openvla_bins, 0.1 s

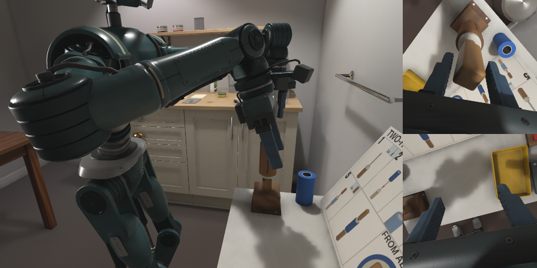R 145 36 475, 36 91 21, -32 33 -89, 72. L 199 -55 703, 3 94 34, 96 -13 25, 44. Base. Camera 1291, -4 -94 -34

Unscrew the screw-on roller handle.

128 128 128 128 128 128 167 128 128 128 129 168 142 102 128 128 128
